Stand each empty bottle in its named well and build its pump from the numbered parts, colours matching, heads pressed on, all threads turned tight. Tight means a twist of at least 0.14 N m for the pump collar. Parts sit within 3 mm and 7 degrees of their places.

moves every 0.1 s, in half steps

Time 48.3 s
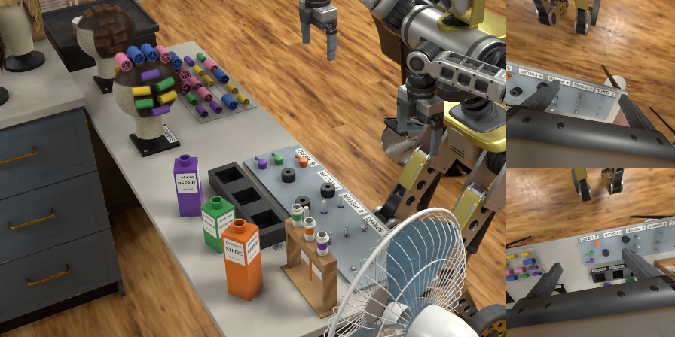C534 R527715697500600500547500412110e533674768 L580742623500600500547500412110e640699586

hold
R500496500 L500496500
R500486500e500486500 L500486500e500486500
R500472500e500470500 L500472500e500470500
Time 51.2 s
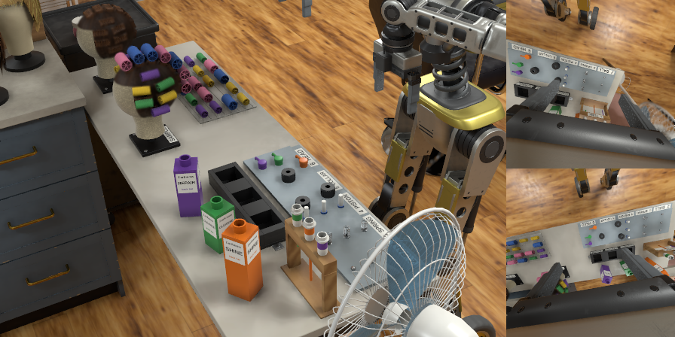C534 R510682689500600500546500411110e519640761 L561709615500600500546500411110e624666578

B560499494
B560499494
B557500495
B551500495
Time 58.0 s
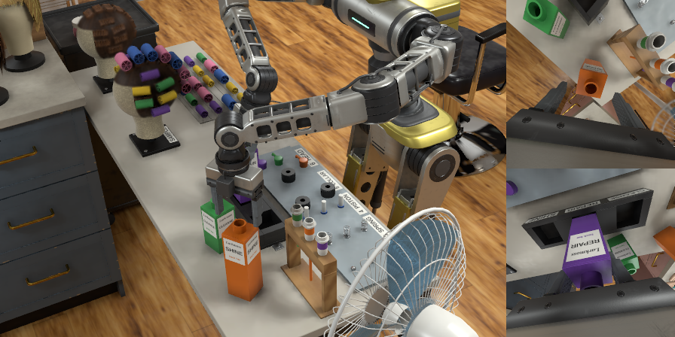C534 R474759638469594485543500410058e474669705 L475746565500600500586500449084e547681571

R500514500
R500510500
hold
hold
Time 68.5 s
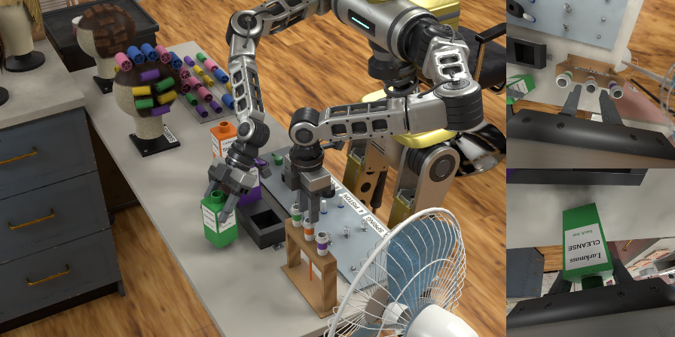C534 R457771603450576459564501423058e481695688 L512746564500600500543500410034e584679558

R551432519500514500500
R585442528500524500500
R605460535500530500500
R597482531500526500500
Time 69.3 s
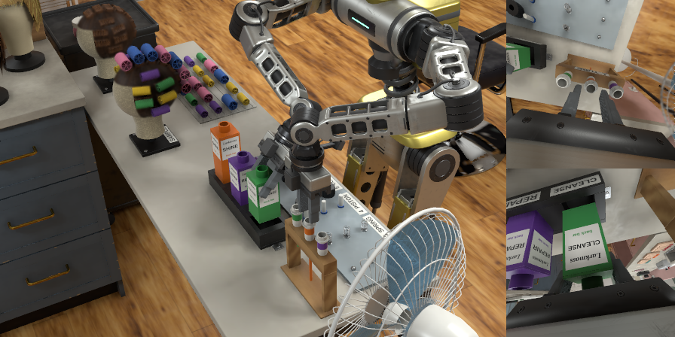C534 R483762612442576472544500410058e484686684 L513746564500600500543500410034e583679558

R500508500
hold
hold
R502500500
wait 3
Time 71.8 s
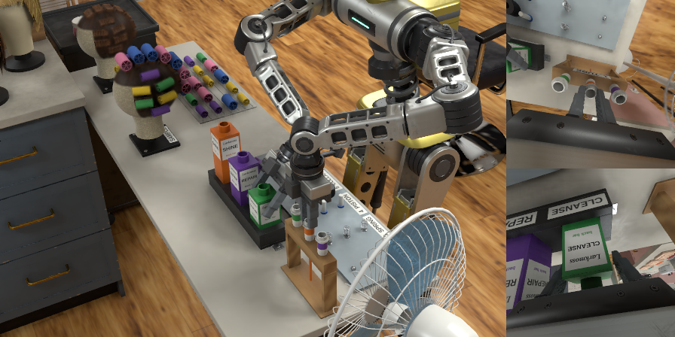C534 R484775612442576472544500410076e486695681 L513750564500600501543500410020e583681558

R510484506 L500478502500500500497
R522470511 L500450500
R539450519 L500410500
R549436529502500498500 L500376500e506458506
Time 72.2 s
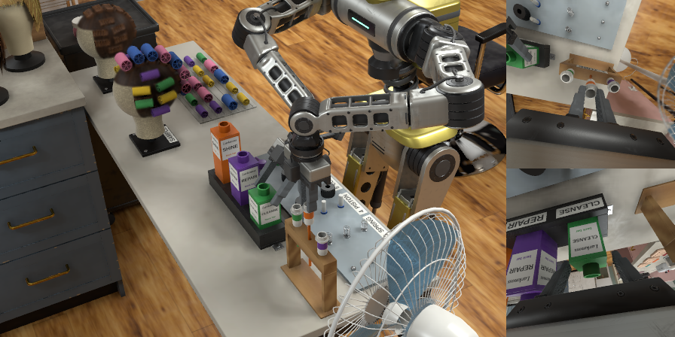C534 R490766615442576472544500410076e486690682 L512736564500600500543501410020e584678558

R551448555506500490500 L500360500e502452508
R546468581510500482460 L498362504e494454510
R539492605513500474460 L492384516e482456512
R535512625515502468460 L483410534
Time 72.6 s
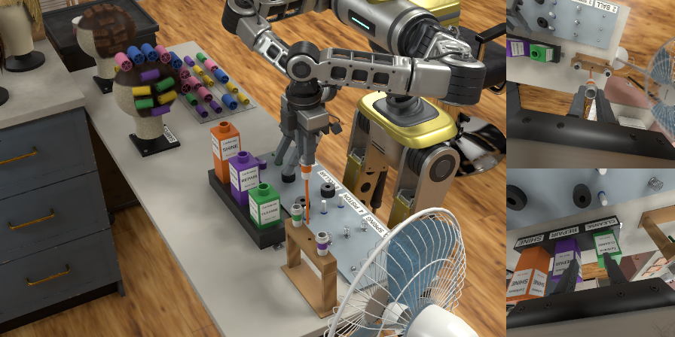C534 R500761634455586478544500410036e479684690 L512708566500600501543501410020e583668560

R532526633517502464479 L464434573
R528532635519500461500 L447452609
R526536635521500461500 L437470628
R526538633521502461500 L435482632e413462544
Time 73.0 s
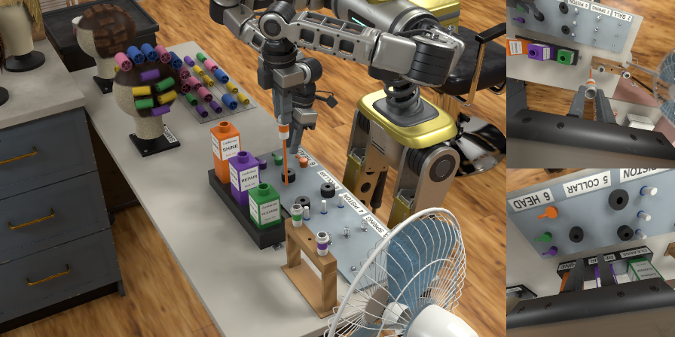C534 R506768663480598490544500410025e469685711 L500699590500600500543500410020e569659566

R525540623517502466500 L435490632e411462554
R521538605515500470500 L435492632e412468564
R514534570511500480500 L435496632e410478572
R507528536506500490500 L435498632e412484582
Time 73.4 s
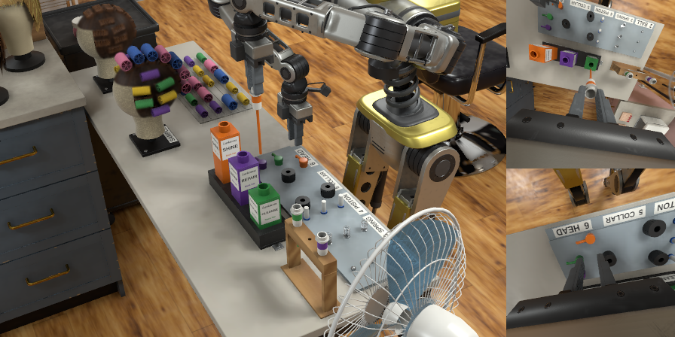C534 R510775683499600499543500410025e467689731 L486697619500600500544500410020e549652580

R502516512502500496500 L435500632e416488592
R500506504 L435502632e421496604
L435504632e427502614
L437506628
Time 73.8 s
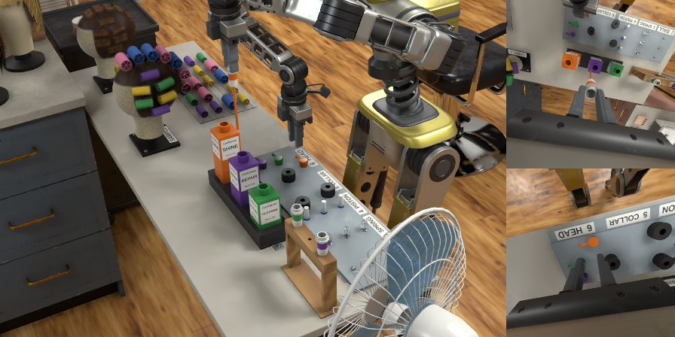C534 R510777684500600500544500410025e467690732 L472698648501600500544500410020e532651602

L447508609
L458512585
L473514549
L487514522
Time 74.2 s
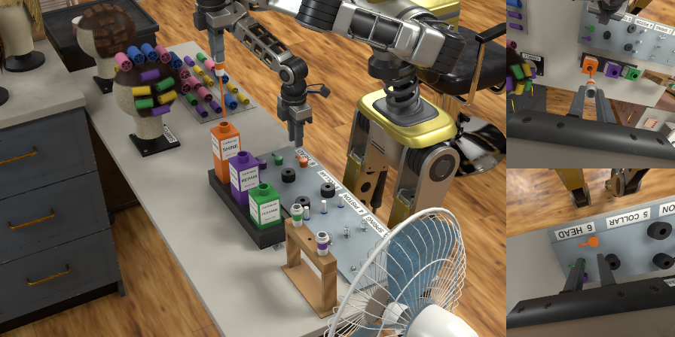C534 R510777684500600500543500410025e467690732 L465700664501600500544500410020e523655623

L494510506
L498508500
hold
hold
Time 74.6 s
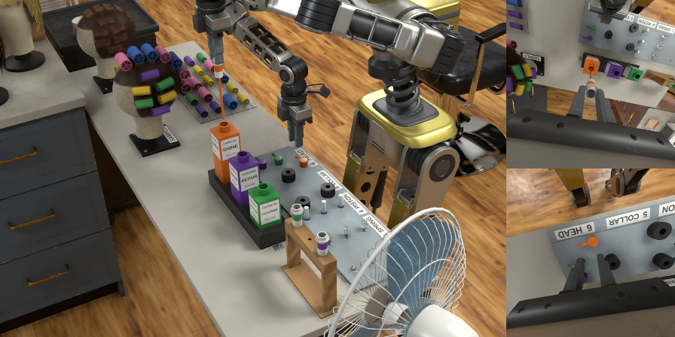C534 R510777684500600500543500410025e467690732 L464702665500600501543500410020e523656623

hold
L502518498
L502542498
L500576498
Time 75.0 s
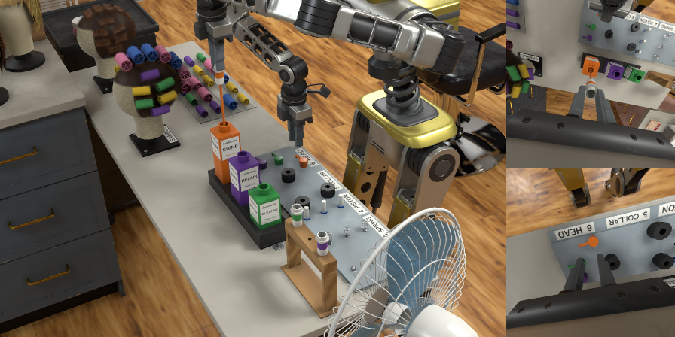C534 R510777684500600500543500410025e467690732 L464706664500600500544500410020e522658621

L498602500
L500612500
L500606500e490542490
L500582500
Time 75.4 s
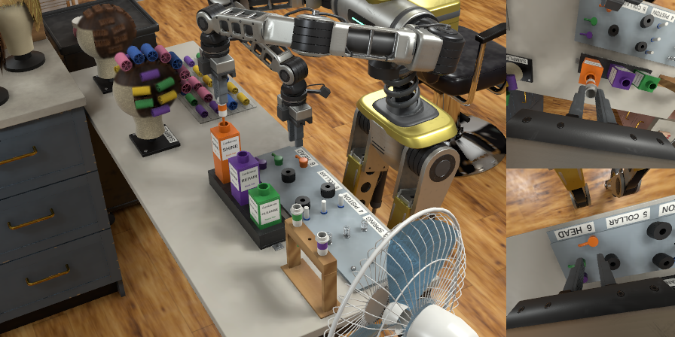C534 R510777683500600500543500410025e467690732 L464732664500600500544500410020e519667618

L500552500
L500530500
L500518500
hold
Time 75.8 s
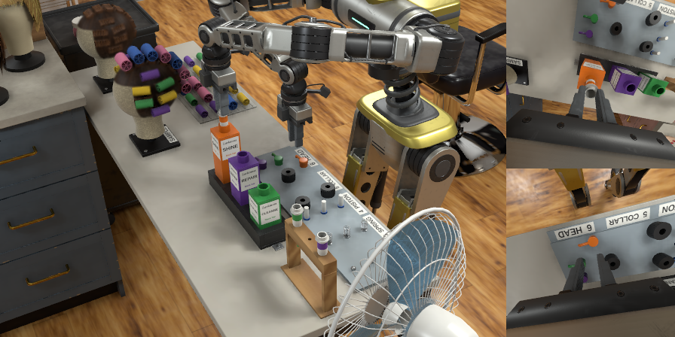C534 R510777684500600500543500410025e467690732 L464738664500600501543500410020e519671618

L500500500
hold
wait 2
L500510500
L500522500
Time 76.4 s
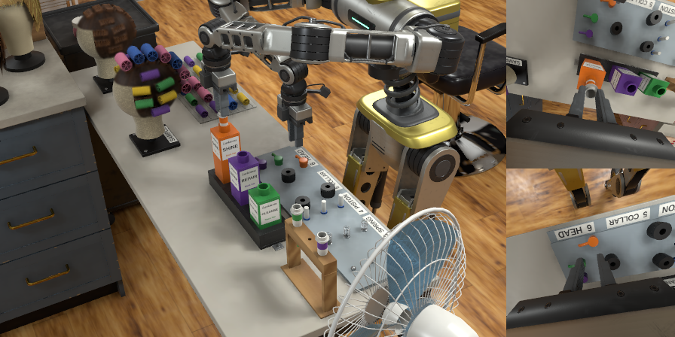C534 R510777684500600500543500410025e467690732 L464739664500600501543500410020e519672618

L500534500
L500536500
L500526500
L500514500498500500514
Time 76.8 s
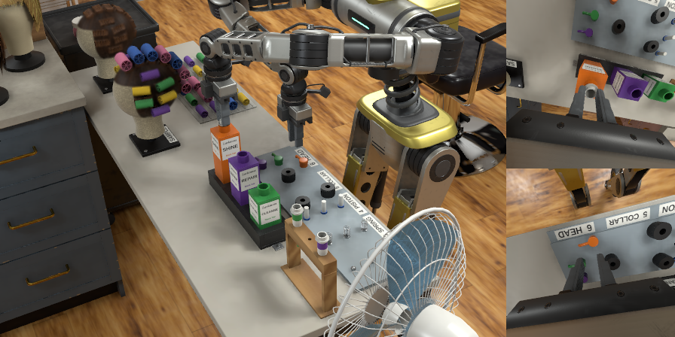C534 R510777684500600500543500410025e467690732 L464745664500600500543500410023e518675618

L500504500
L500498500
L500496500
L500494500
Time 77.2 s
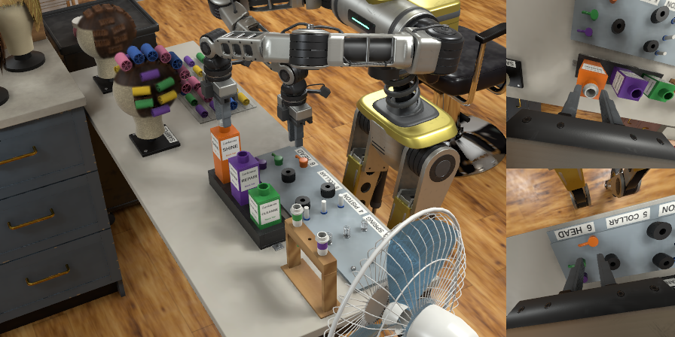C534 R510777684500600500543500410025e467690732 L464745664500600500543500410034e518675618

L502482498
L510474492
L535484471
L563500448500500500491
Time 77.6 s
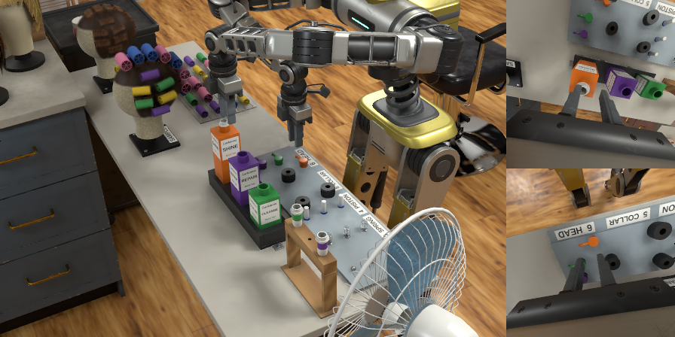C534 R510777684500600500543500410025e467690732 L469742660500600500543500410031e519672614

L586520428
L598534417e551480397
L604542415e559486400
L606546415e564494408
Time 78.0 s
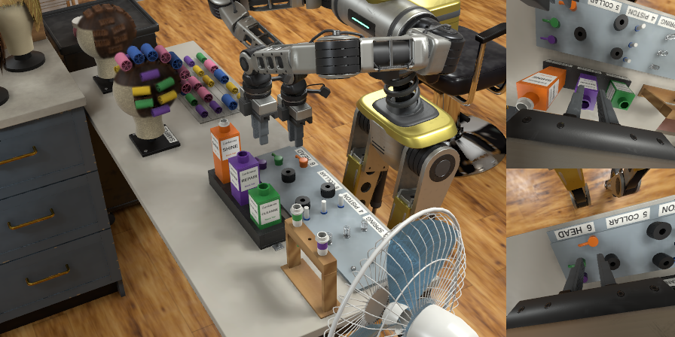C534 R510777684500600500543500410025e467690732 L491749642499600500544500410025e530668592

L606550417e568504414
L604550417e572508422
L602552417e578514426
L602552417e590532426
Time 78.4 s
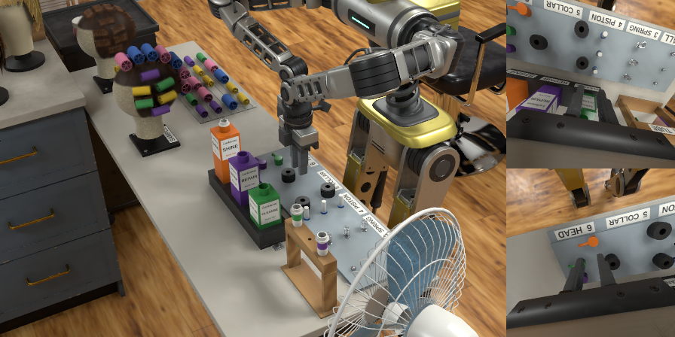C534 R510777684500600500543500410025e467690732 L513760624499600500543500410025e546669574

L602552417e608554423
L602554419e632578426
L602554417e655586442
Re500502500 L600556417e665572466
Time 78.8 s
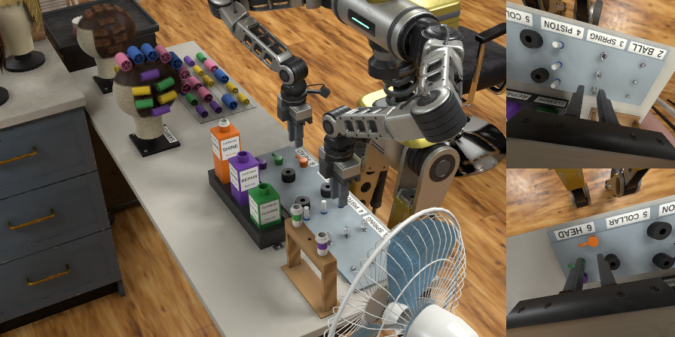C534 R510777684500600500543500410025e467690732 L535772606500600500543500410025e575685558

L600556417e664550490
L598556419e654530508
R500500500 L588554426e625512519
L572550438e591504522
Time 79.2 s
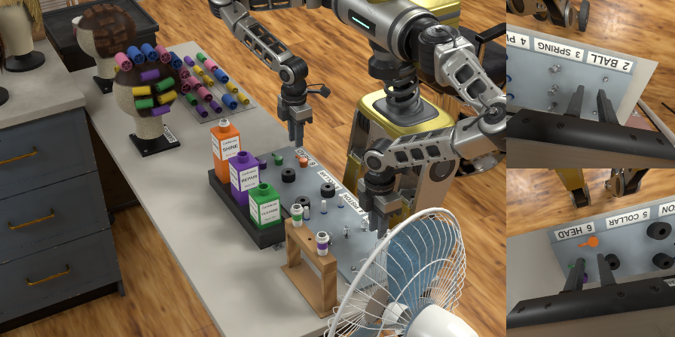C534 R510777684500600500543500410025e467690732 L555784590500600500543500410025e607692559

L547538461e548500513
L524526481
L506514494
L502508498
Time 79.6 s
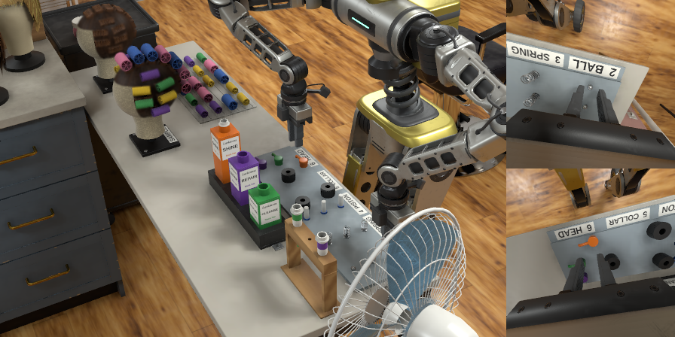C534 R510776683500600500543500410025e467690732 L560789586500600500543500410025e614692561

hold
hold
hold
L498512502
L498522504
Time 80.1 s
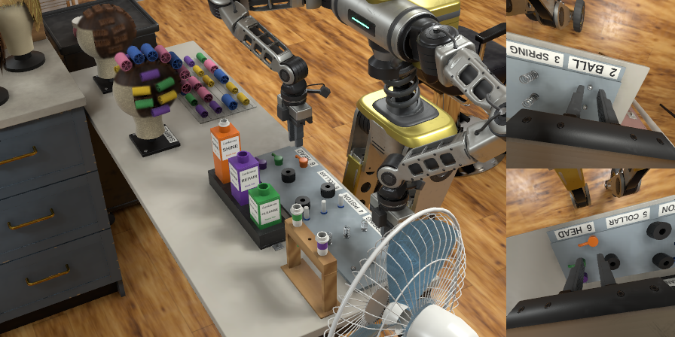C534 R510776684500600500543500410025e467690732 L560790586500600500543500410025e612693561

L500524502
L500522500
L500514500
L500508500500500500485
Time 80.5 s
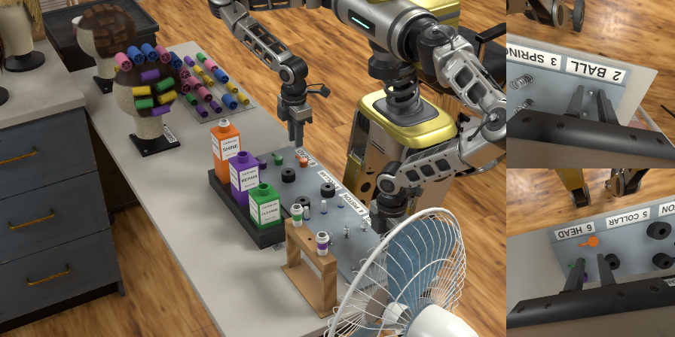C534 R510776683500600500543500410025e467690732 L560795586500600500543500410025e609694560

hold
hold
L500500500500500500497
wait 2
L500498500
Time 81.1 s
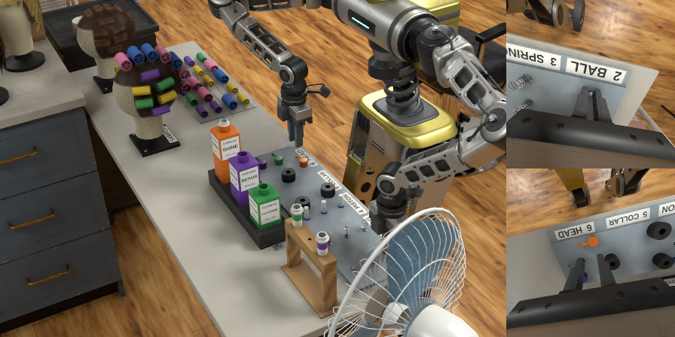C534 R510776683500600500543500410025e467690732 L560795586500600500543500410011e609694560

L498488500
L494474504
L473460523
L445452545
